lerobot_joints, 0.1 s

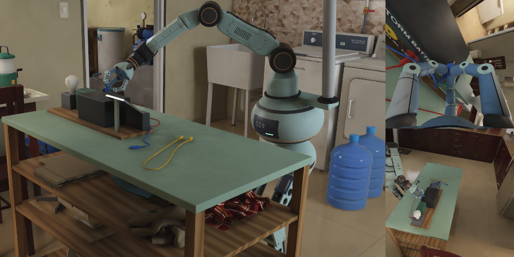R joints 46 49 73 84 44 -50, 615 -425 138, 82 7 -57, 36 -84 41, 8, tips 0 -13 133, 8 5 130, -11 9 132. Torso joints 255. Base. Camera 1652 1353 565, -63 -73 -28, -76 65 3
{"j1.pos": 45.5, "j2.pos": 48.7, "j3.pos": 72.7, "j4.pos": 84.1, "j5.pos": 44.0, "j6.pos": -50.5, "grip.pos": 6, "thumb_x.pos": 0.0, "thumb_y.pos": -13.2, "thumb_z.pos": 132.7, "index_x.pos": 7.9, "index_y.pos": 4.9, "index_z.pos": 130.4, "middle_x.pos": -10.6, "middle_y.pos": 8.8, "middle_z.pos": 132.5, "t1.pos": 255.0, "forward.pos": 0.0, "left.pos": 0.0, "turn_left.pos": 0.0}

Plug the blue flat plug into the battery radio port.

{"j1.pos": 45.4, "j2.pos": 49.3, "j3.pos": 72.5, "j4.pos": 84.5, "j5.pos": 43.9, "j6.pos": -51.0, "grip.pos": 0, "thumb_x.pos": 0.0, "thumb_y.pos": -11.2, "thumb_z.pos": 131.8, "index_x.pos": 8.4, "index_y.pos": 4.6, "index_z.pos": 130.9, "middle_x.pos": -9.0, "middle_y.pos": 5.3, "middle_z.pos": 131.0, "t1.pos": 255.0, "forward.pos": 0.0, "left.pos": -0.1, "turn_left.pos": 0.0}
